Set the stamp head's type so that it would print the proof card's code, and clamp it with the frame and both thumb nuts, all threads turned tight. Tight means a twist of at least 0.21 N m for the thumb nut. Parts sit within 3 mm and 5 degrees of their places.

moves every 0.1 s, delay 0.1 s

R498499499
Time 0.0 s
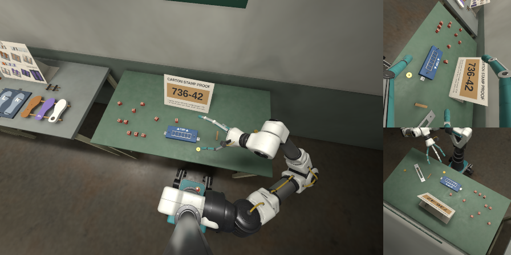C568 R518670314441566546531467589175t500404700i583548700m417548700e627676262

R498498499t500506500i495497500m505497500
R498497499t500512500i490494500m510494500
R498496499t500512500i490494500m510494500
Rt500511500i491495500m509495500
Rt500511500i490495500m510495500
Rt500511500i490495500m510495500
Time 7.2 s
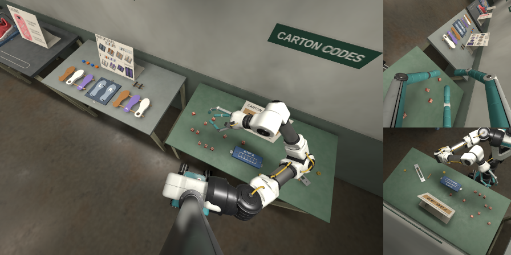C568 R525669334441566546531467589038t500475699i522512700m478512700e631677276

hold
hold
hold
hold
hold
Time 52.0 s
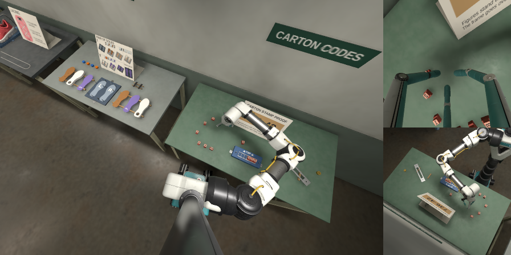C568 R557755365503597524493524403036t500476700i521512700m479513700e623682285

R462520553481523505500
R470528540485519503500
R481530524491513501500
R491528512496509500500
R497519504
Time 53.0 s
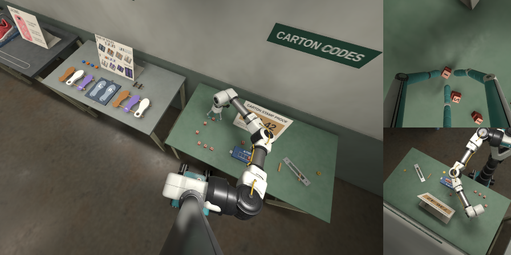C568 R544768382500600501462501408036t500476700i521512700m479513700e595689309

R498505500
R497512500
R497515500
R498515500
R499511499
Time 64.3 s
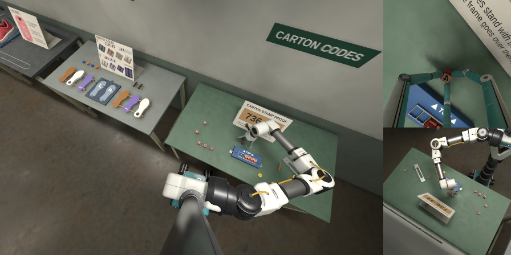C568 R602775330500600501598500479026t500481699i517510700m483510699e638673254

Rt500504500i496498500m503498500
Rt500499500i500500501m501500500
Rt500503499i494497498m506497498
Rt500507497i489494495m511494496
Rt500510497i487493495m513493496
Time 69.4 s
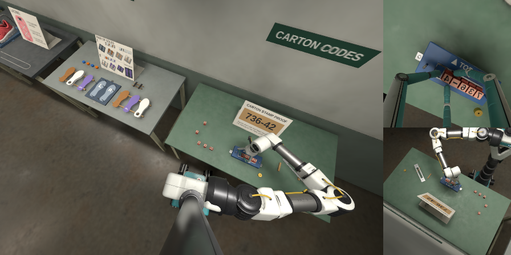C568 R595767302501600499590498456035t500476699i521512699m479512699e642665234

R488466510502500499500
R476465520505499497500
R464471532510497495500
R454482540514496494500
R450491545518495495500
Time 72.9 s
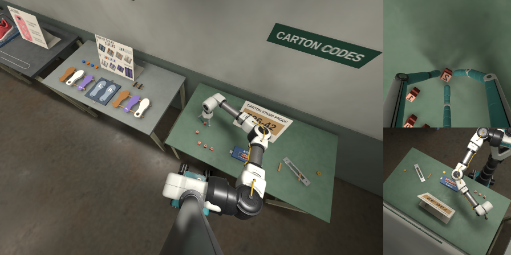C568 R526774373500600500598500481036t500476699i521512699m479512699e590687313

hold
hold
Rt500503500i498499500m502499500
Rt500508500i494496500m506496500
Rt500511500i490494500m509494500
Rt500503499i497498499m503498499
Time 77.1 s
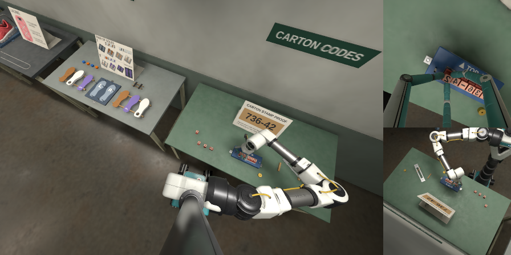C568 R590766304504600498590496456018t500487698i514508699m486508699e641668241

R499504500
hold
hold
hold
Rt500504499i490496497m511496496
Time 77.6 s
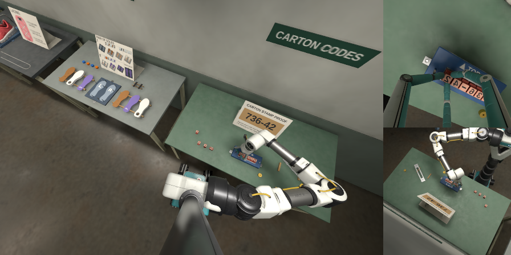C568 R590768305504600498590496456019t500486698i515508699m485508699e641668241

Rt500501500i496499499m504499499
Rt500499500i501500500m499500500
Rt500499500i501501500m499501500
Rt500498500i502501500m499501500
Rt500498500i502501500m498501500
Rt500494500i505503500m495503500
Rt500490500i506504500m493505500
Rt500491501i506504500
Rt500490502
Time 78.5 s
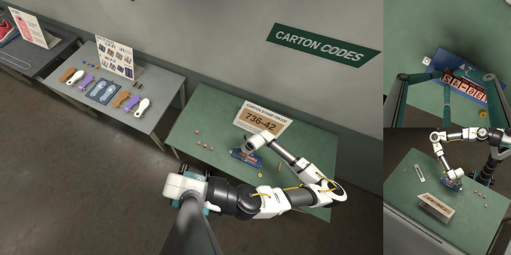C568 R590768305504600498590496456033t500480698i521512699m479512699e641668241

Rt500490502
Rt500489502m499500500
R497498500t500488502
R496492500t500487503
R496484500t500487503
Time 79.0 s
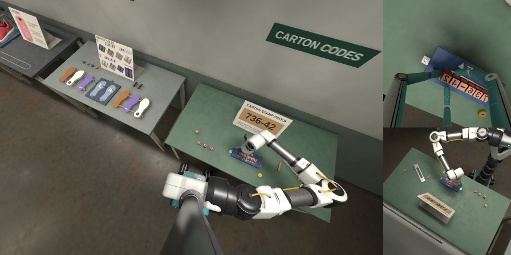C568 R590768305504600498590496456039t500477698i524514699m476514699e641668241

R495471500t500487502
R495461501t500488502
R496457500t500492501
R498460500t500504499
R499472499t500508498
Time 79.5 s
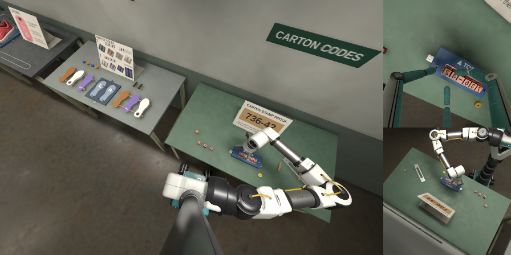C568 R590755305504600498590496456048t500463701i524514699m476514699e641665239

R499484499t500508499
R499494499499500500500
Rt500502500
hold
hold
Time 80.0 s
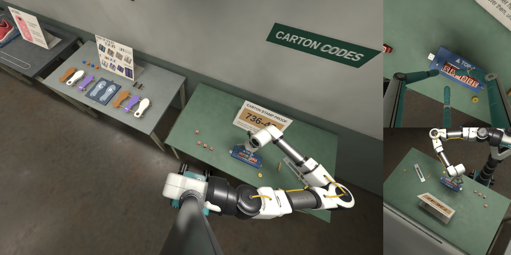C568 R590750304504600497590496456042t500472700i524514699m476514699e642664238

B500497498
B498488492
B497475483
B495462474
B493451467
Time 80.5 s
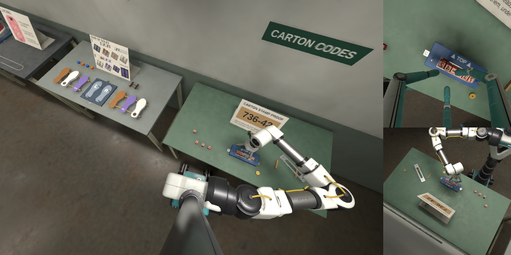C568 R593750303504600497590495456042t500472699i524514699m476514699e645663238

B491445463
B491443461
B492446462
B493452466
B494461472
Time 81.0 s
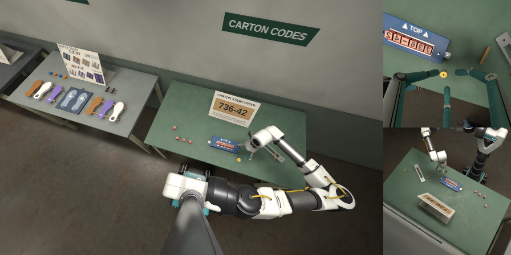C568 R590751304503600497590496456042t500472699i524514699m476514699e639663240

B495472479
B497485488
hold
hold
hold
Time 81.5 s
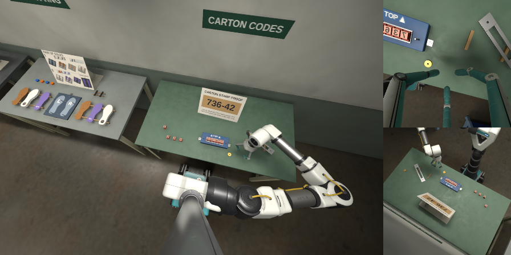C568 R586750305503600498590496456042t500472699i524514699m476514699e638664241

hold
hold
hold
hold
hold
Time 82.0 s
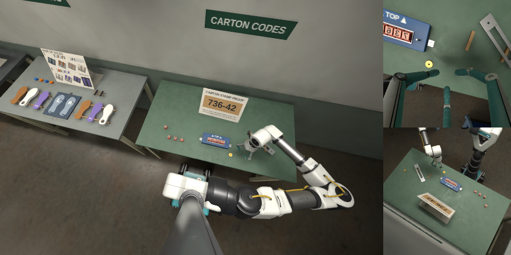C568 R590750304504600497590495456042t500472699i524514699m476514699e642664239

hold
R500499500500501500500t500499500i501501500m499501500
R505499503501505499500t500493500i506503500m494503500
R514499506503510499500t500488500i511506500m490506500
R525499511508521498500t500488500i511506500m490506500
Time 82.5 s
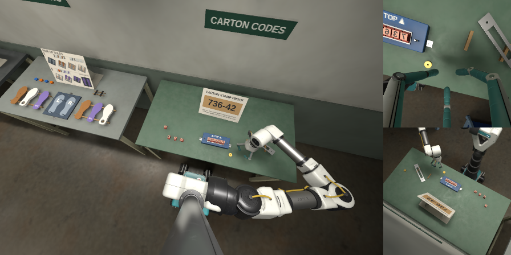C568 R591750305504600498588495453050t500468700i527516699m473515699e642663238

R534500515513531496500m493504500
R539501517516540496500
R540502518517544497500
R539502518514547500500
R539502519511548502500
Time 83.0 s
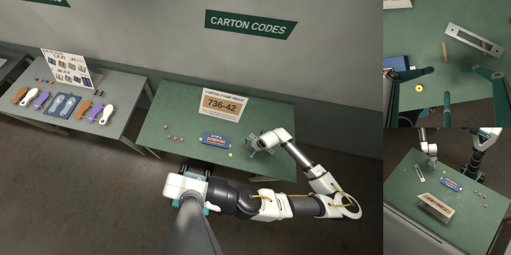C568 R606751312510599512557504418070t500459699i536521699m464520699e642661230

R538502519509549504500
R538504519507549505500
R537507519506549506500
R537510519503549507500
R536516520498549508500
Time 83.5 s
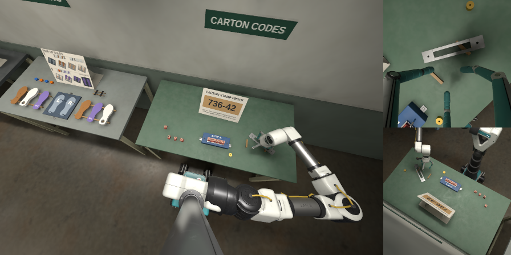C568 R622753321513598515491516402070t500459699i536521699m464520699e642661229

R534522520493547509500e499513535
R528529517490543508500
R521533513490537506500
R511530507493527503500
R504524502496517501500
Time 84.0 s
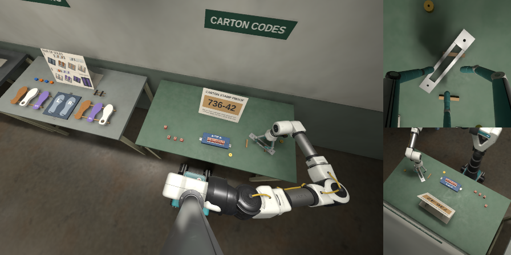C568 R634764326506600498435502424070t500459699i536521699m464520699e641666241

R500513500
R499505499
R499500500500501500500
R499499499
hold
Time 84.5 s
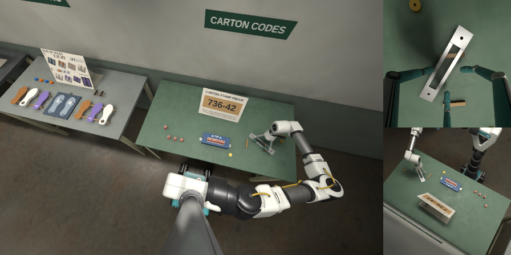C568 R634769327505600495427500432070t500459699i536521699m464520699e640669246

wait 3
R499498499
hold
hold
R503506498
R506514498
R505519498
R503518498
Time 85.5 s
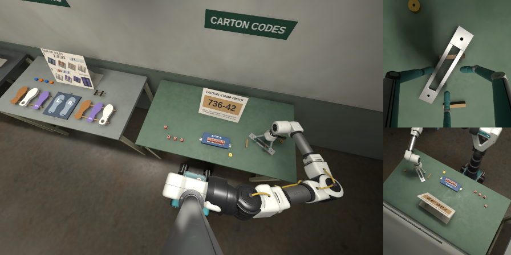C568 R636771326505600495427500432070t500459699i536521699m464520699e640670246

R500513499
R499509499
hold
hold
hold
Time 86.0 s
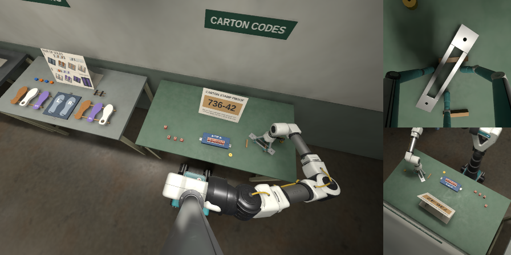C568 R636777326505600495427500432070t500459699i536521699m464520699e640672247

hold
Rt500503500i498499500m502499500
Rt500508500i493496500m507496500
Rt500512500i490494500m510494500
Rt500499500i490494500m510494500
Ri502501500m510494500
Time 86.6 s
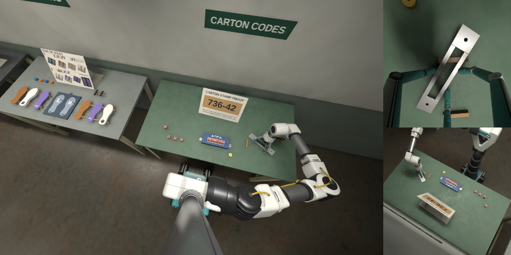C568 R636777326505600495427500432057t500464700i529518699m471518700e639672247

Rt500506498i499498499m502497499
Rt500516497i493495498m502497498
Rt500521496i484491496m506494497
R499497499t500516497i487489497m508491497
R499489499i492487497m508489497
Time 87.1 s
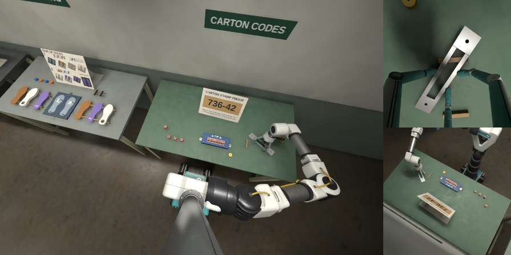C568 R636777326505600495427500432049t500466699i522518698m476517699e639672247

R497480499501499499500t500513498i499487499m507488497
R486470498503497498500i495491498m508492498
R470462498507495496500
R454464498512493493500
R443472497516491491500
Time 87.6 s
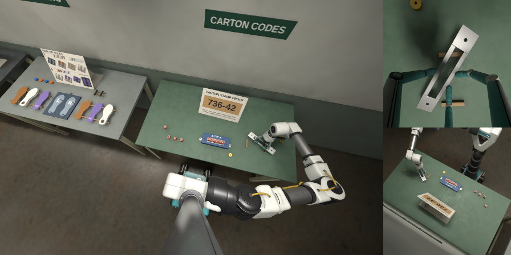C568 R631768326508600499429505429044t500466699i520516698m482516698e640669243

R436481496518489491500
R432487496518488492500
R429489497514487495500
R427490499510486498500
R426490501505485500500e497508524
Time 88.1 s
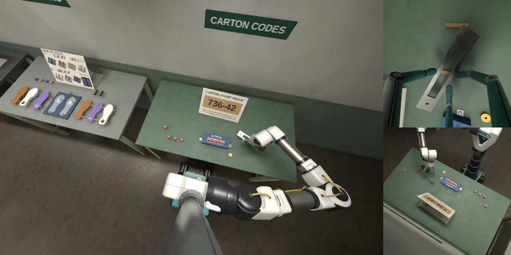C568 R607761327517596524443529423043t500466699i519516698m483516698e641667238

R426490501501485502500e495510532
R425490501499484502500e493512539
R426490501496485503500e490514545
R427490502492485504500e485515553
R429490504486486505500e479515562
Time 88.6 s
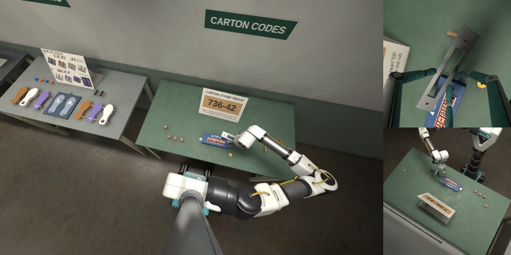C568 R577758328509596528460529413043t500466699i519516698m483516698e639672252

R429492505482487505500
R431495506480489504500
R437500504483491503500
R448506503487493502500
R466512501
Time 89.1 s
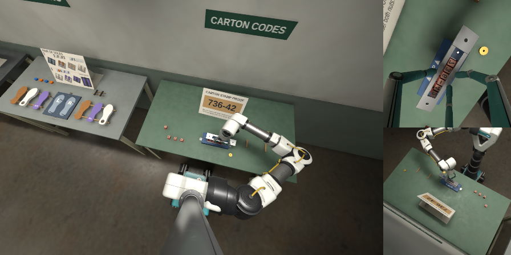C568 R549756328501600505474505404043t500466699i519516698m483516698e627679279

R483515500497497500500
R494512499
hold
R499501499
hold
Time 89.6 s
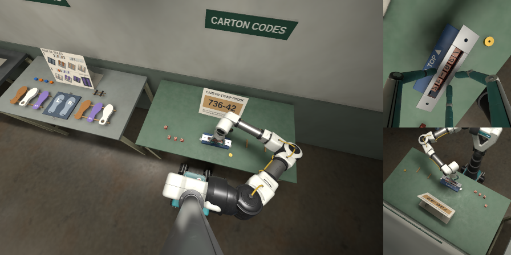C568 R543761328500600500477501403043t500466699i519516698m483516698e621683287

hold
R500499501496500501500
R501500503492501502500
R502500505489501503500
R502501505489501503500
R501500503492500503500
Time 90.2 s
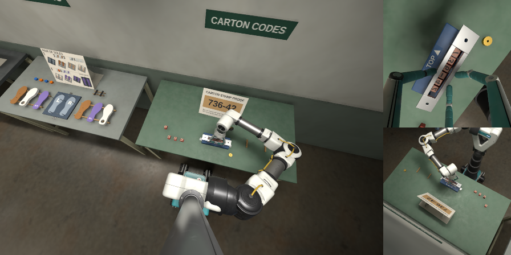C568 R544761328498600492477492403043t500466699i519516698m483516698e621684287

hold
hold
hold
R499499499500500499500
hold
hold
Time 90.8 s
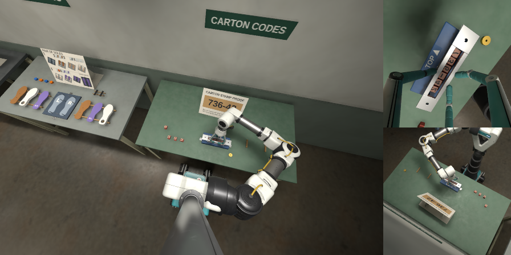C568 R544762329496599487477486404043t500466699i519516698m483516698e620684288

hold
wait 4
R498500500499500500500
hold
R498503500
R499504500
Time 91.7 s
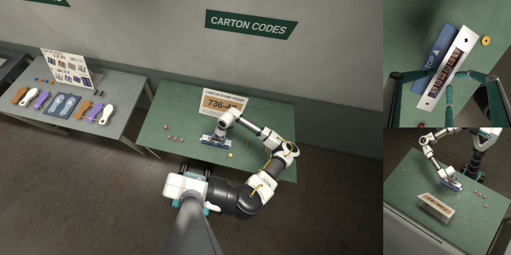C568 R544762329496599486477485404043t500466699i519516698m483516698e619684289

R499506499
R499506499
R499505499
hold
hold
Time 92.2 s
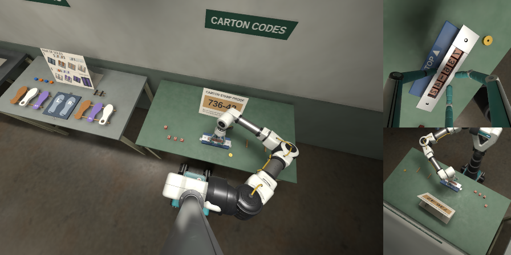C568 R544765329496599486477485404043t500466699i519516698m483516698e619686289

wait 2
R499500499
R499502499501500501500
R499504499
R500505500
R499505500
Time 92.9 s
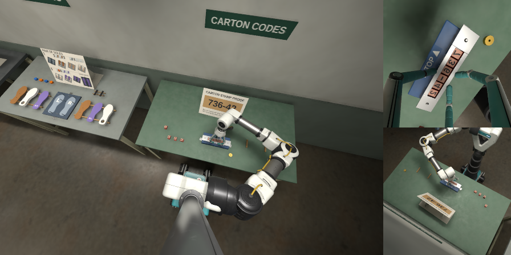C568 R544766329496599486477485404043t500466699i519516698m483516698e619686288

R499505500
hold
hold
hold
Rt500512497i497493498m502493498
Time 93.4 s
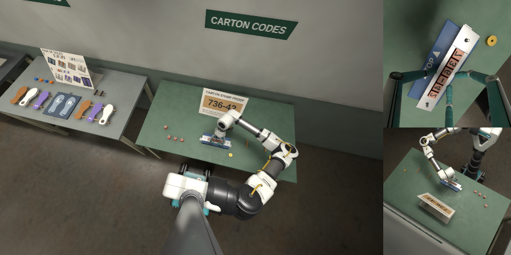C568 R544768329495599486477486404043t500466699i519516697m483516698e619687288

Rt500505499i505497500m495497500
Rt500497500i513502502m486502502
Rt500495500i516503502m483504502
Rt500494501i515504502m484504502
Ri509503501m492503501
Rt500499500i502501500m498501500
Ri499500500m502500500
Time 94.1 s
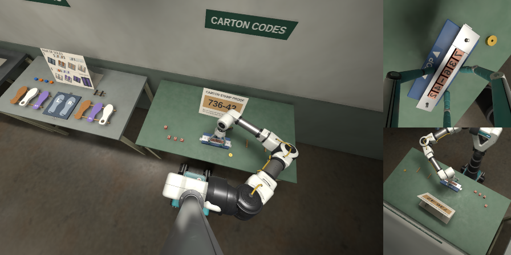C568 R544768329495599486477486404070t500459700i536520700m464520700e619687288

R499495499i498499500
R499486499
R506476499501499500500
R518467500502497500500
R535467499506494499500e527473474
R552475498511490498500
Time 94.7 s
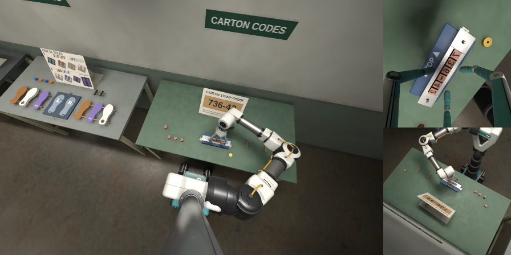C568 R546762329495599487478487403067t500460699i535520700m466520700e621684286

R561485497516488496500
R563493496519487494500
R560496496519487492500
R558498496518487489500
R559499497516486488500
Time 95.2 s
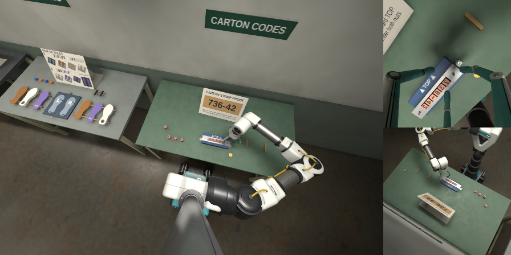C568 R569756330501600508493508401067t500460699i535520700m466520700e635674266

R562499497514484486500
R566499498509483486500
R569499499504482487500
R571498501500482488500
R572498501497482489500
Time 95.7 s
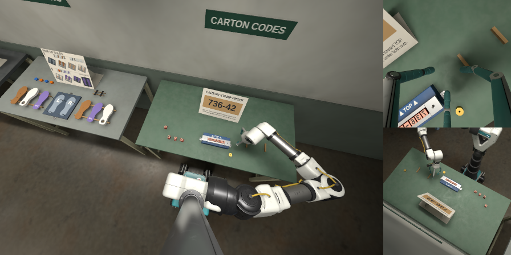C568 R596756331514595526518524405067t500460699i535520700m466520700e641667245

R572498501496482489500
R572498501495481489500
R573498502494481490500
R573498501493481491500
R573498502491482495500
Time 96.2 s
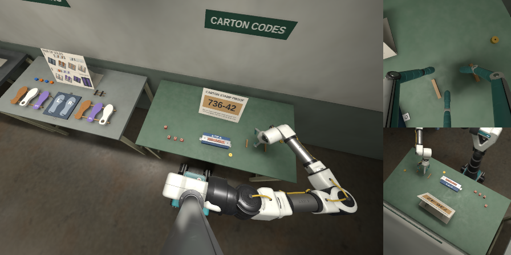C568 R626756332521594526545514412067t500460699i535520700m466520700e642663233

R574498502488482499500e501495503
R574499503486483504500e500500515
R575501504485484507500
R572507504485484510500
R569515503487485511500
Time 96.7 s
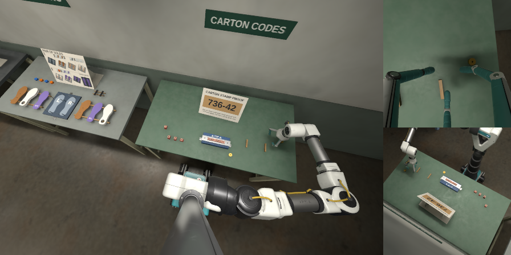C568 R657756332516598514566500424067t500460699i535520700m466520700e642662235

R560523503489487510500
R545530501493489508500
R529532500495492504500
R514528499498495502500
R505520498499497500500
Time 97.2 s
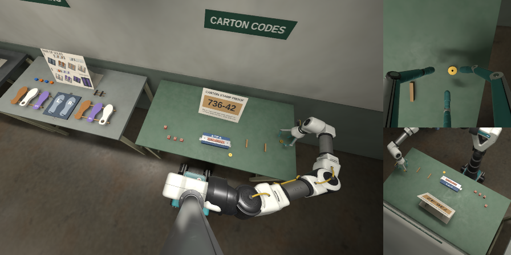C568 R678766332500600501578500437067t500460699i535520700m466520700e638669254

R501510499
hold
hold
hold
hold
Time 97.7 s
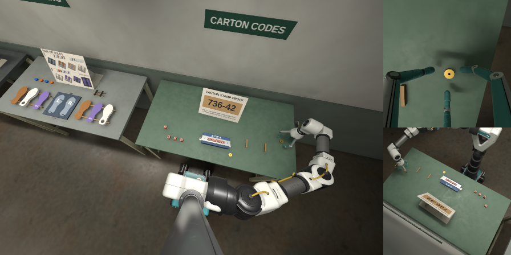C568 R680772332500600500580500439067t500460699i535520700m466520700e637672257

hold
hold
R498497499
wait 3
R501505498t500502501i498499500m502498500
R504512498501499500500t500507501i493496500m507496500
R504516498t500512500i489494500m510494500
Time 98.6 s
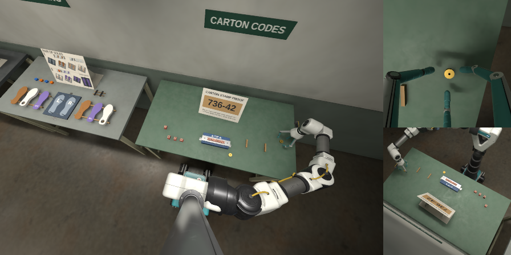C568 R680772332500600500580500439067t500460699i535520700m466520700e637672257

R503515499t500504499i495498499m505497499
R500511499t500508498i490494498m511494498
R498507499t500503500i498499500m502499500
Rt500505499i495497499m505497499
Rt500499501i501501501m498501501
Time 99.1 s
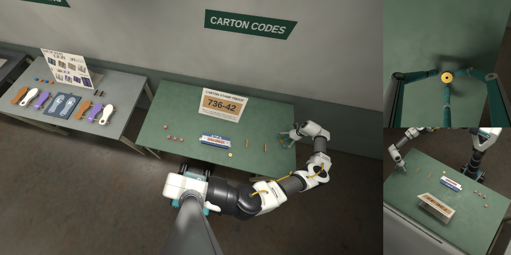C568 R682778332500600500580500440039t500473699i522513698m479513699e636675259

Rt500499501
Rt500499501i502501501
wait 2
Rt500506500i495497500m504497500
Rt500511500i491495500
Rt500505500i496498500m505497500
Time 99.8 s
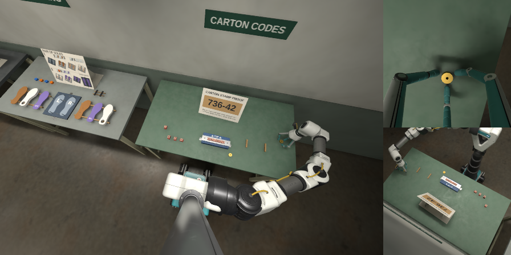C568 R681778332500600501580500440036t500476700i521512699m479512700e636676259

Rt500505500i496498500m505498500
Ri497498500m505498500
Rt500505499i495497499m504498499
Rt500509497i489493496m510494496
Rt500514495i483490493m516490493
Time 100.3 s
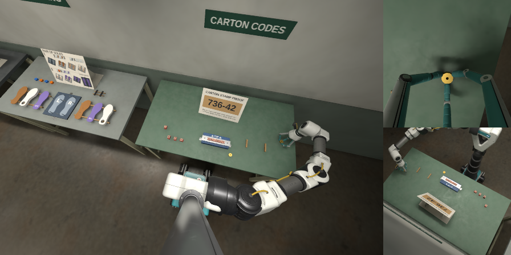C568 R681778332500600501580500440025t500482700i516510700m484510700e636676259

R498494499i483490493
R498485499
R490474499501494498500i483490493
R474464498503485495500
R457462496505476491500
